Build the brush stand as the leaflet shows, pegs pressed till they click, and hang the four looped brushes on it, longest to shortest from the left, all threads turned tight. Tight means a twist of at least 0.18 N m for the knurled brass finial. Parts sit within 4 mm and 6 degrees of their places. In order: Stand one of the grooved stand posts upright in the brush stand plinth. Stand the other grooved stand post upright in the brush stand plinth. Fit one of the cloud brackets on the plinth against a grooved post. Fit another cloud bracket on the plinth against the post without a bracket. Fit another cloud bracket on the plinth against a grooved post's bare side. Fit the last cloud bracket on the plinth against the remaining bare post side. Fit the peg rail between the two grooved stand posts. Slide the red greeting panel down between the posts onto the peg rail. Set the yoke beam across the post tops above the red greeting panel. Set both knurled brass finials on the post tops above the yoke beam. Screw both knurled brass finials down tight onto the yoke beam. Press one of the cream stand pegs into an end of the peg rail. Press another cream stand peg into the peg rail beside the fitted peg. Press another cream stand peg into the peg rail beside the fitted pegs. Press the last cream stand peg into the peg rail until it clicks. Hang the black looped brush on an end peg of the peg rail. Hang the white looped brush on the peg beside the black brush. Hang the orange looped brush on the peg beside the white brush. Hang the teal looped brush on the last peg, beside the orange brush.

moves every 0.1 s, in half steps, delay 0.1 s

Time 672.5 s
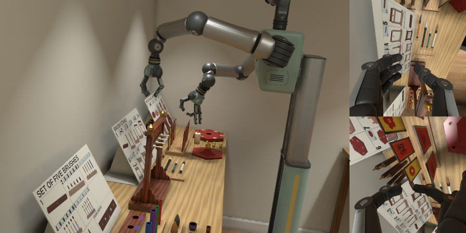C514 R524624757451587508575547453020t500480629i523603629m500518631r477598633e609563808 L477586694498600500599502486024t500522645i523480646m500480646r477480646e524496638

L514524497
L525552497
Rr500504496 L537582495
L546602491
L550608492e490558491
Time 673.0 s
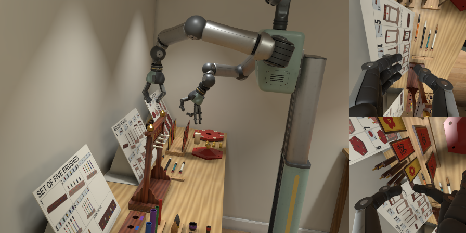C514 R524624758451587508575547453020t500480629i523603629m500518631r477598634e609563808 L482597694498600500599502486024t500522645i523480646m500480646r477480646e522502635

L550612492e493562494
L549608494e493564498
Rr500504496 L551610494e499580496
L551610494e503588497
L548610492e508594499
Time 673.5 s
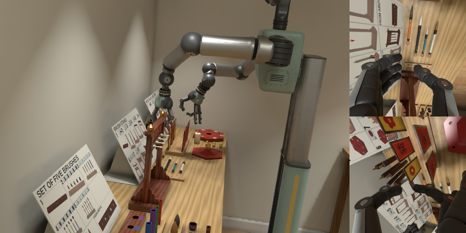C514 R524623757451587508575547453020t500480629i523603629m500518631r477597634e609562808 L495627693498600500599502486024t500522645i523480646m500480646r477480646e520520632

L548612492e517608494
L544606492500502500500e523602498
Rr500504497 L531596492e527588503
L516576496e524566512
L507556497
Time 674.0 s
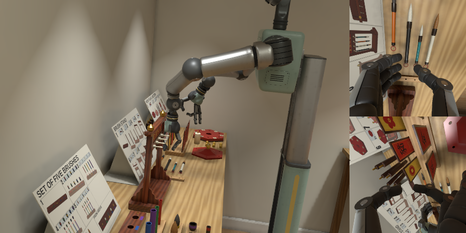C514 R524624757451587508575547453020t500480629i523603629m500518631r477597634e609563808 L506656692499600500599501485024t500522645i523480646m500480646r477480646e525546632

Rr500504496 L504542499
Rr500504497 L502520499
L501504497
hold
hold
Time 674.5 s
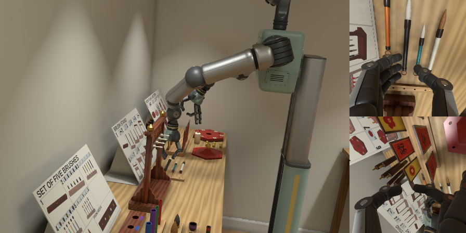C514 R524624757451587508575547453020t500480629i523603629m500518631r477601631e609563808 L507666692499600500599501485024t500522645i523480646m500480646r477480646e528552634

L490520495
L480536493502500499500
L487528494
L496508495
hold
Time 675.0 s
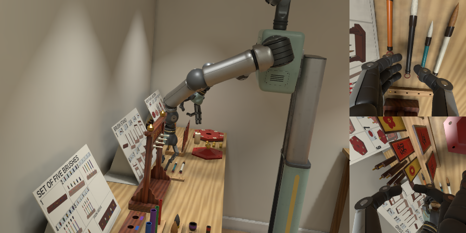C514 R524624757451587508575547453020t500480629i523603629m500518631r477603629e609563808 L504671691499600501599501485024t500522645i523480646m500480646r477480646e530555636

hold
hold
hold
L500498500
hold
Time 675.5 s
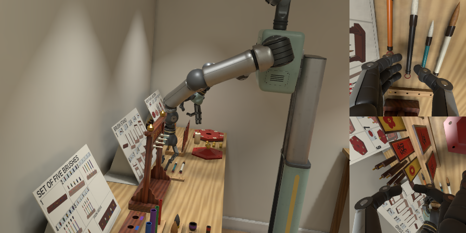C514 R524624757451587508575547453020t500480629i523603629m500518631r477603629e609563808 L503671691499600501599501485024t500522645i523480646m500480646r477480646e530555636

L502498499
hold
hold
L504510499500502500500
L504524499
L504530499498502501500
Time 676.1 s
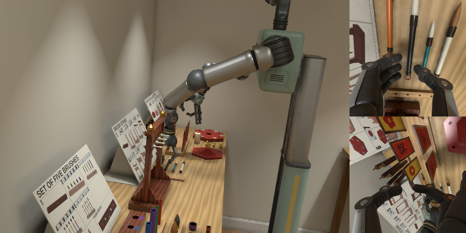C514 R524624757451587508575547453020t500480629i523603629m500518631r477603629e609563808 L503673691499600501599501485024t500522645i523480646m500480646r477480646e530556637

L504526499
L504520499
L501512497
L501508497
L501506497
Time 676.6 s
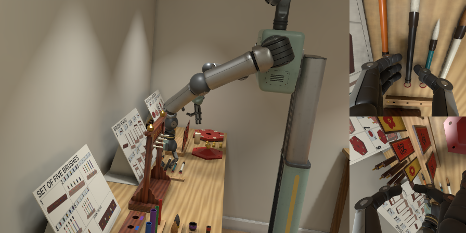C514 R524624757451587508575547453020t500480629i523603629m500518631r477603629e609563808 L503679691499600500599501484024t500522645i523480646m500480646r477480646e534560641

hold
hold
Lt500498501i500502501m500502501r500503501
Lt500497501i500504501m500504501r500504501
Lm500504500r500505500
Lt500495500i500506500m500506500r500506500
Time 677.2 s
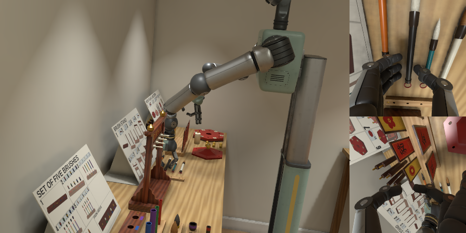C514 R524624757451587508575547453020t500480629i523603629m500518631r477603629e609563808 L503679691499600500599501484023t500521645i523481647m500481647r477481647e534560642

Lt500495500i500506500m500506500r500506500
Lt500494500i500506500r500506500
Li500506500m500506500r500506500
Lt500494500i500506500m500506500r500506500
Lt500499499i500501499m500506499r500501499
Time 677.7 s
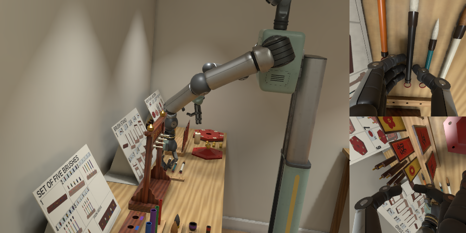C514 R524624757451587508575547453020t500480629i523603629m500518631r477603629e609563808 L504679691499600500599500484013t500519646i523488647m500488647r477488647e534560642

Lt500494497i500503498m500502498r500503498
Lt500489495i500505497m500504497r500505497
L501506497t500484494i500507497m500505497r500507497
Li500506498
hold
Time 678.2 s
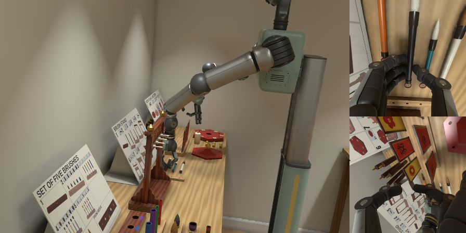C514 R524624757451587508575547453020t500480629i523603629m500518631r477603629e609563808 L504679691500600500599500484011t500518644i523490646m500490646r477490646e534560642

Lm500506498
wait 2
R500498500493498488500e477488502
R501498502486498475500e455474504 L501502497
R501498504481498462500e438458506 L501500497500500500500
R501498504476496453500e433452504 L501496497
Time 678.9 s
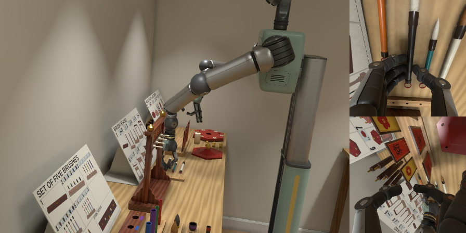C514 R524624758461592502580534451020t500480629i523603629m500518631r477603629e604560808 L504679691499600500599501484010t500518644i523489647m500490647r477490646e534561642

R501494504477496457500e439450502 L504490499
R504494500484498468500e453458501 L504480499
R504494499491498482500 L505458496501502502500
L508442486500504504500
L517444459498510511500
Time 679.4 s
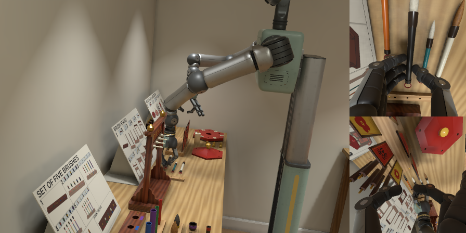C514 R525623759489599487587503451020t500480629i523603629m500518631r477603629e591549809 L504673691499600500599501483010t500517645i523489647m500489647r477490647e532558639

L526456433497518520500e482492396
L532460415498524529500e496510371
L535458399498530535500e504500364
L539456389497534537500e506478369
L542456386496534540500e512464374
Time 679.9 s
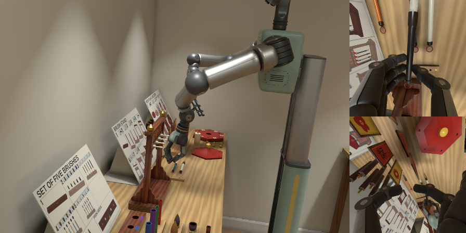C514 R525623758489599487587503451020t500480629i523603629m500518631r477603629e591549809 L511661671474597500590524463010t500517645i523489647m500489647r477490647e528554609

L541460395497532537500e518460384
L533470417498524529500e522466406
L523478436497518520500e528478421
L520480445496516519500t500487495i500508497m500507497e522472438
L521482449498516518500e504454464
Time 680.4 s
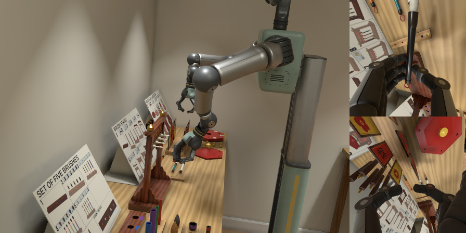C514 R525623758489599487587503451020t500480629i523603629m500518631r477603629e591549809 L519652648450586507569545443010t500517645i523489647m500489647r477490647e533545580

L517484455499514515500e490450491
L514486465501512513500e504476481
L514486469501510513500e537516450
L513488465501508513500e560540432
L514488463501510513500e559538441
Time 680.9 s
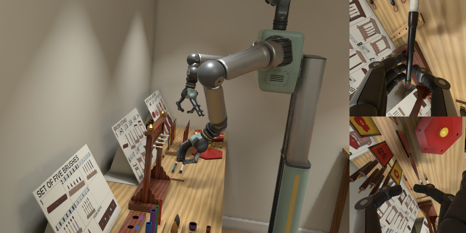C514 R524624758489599487587503451020t500480629i523603629m500518631r477603629e591549809 L523648638441580512557552436010t500517645i523489647m500490647r477490647e537539571

L512486463499510513500e549530456
L511486466499510515500e542524465
L516480451500514522500e558526457
L524472429496520529500e584522440
L529466418492520535500e594516437
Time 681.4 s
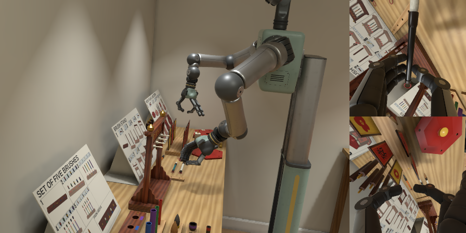C514 R524624758489599487587503451020t500480629i523603629m500518631r477603629e591549809 L527643626432571518541558429010t500517645i523489647m500490647r477490647e552547558

L522466438489512534500e569520463
L515472456488504530500e547528484
L509476467489502528500e541530491
L510476469488500526500e554528486
L506468472485502529500e571522479
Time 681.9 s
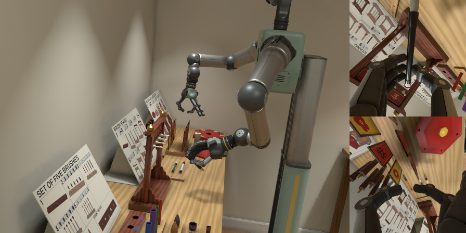C514 R525623758489599487587503451020t500480629i523603629m500518631r477603629e591549809 L531635612416552518519558420010t500517645i523489647m500490647r477490647e570552547

L494448485477508536500e577516477
L480430497471514541500e564508482
L470426483464516546500e553496482
L463432454459514550500e547486482
L447462434456510549500e536492488
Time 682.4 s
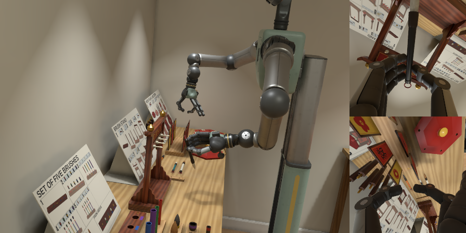C514 R525623758489599487587503451020t500480629i523603629m500518631r477603629e591549809 L526619607404524517493536407010t500517645i523489647m500490647r477490647e588555542

L428494422456506542500e525508499
L426516434466502530500e518524508
L434522450474498521500e515530511
L460516474485498510500e509524512
L488506492
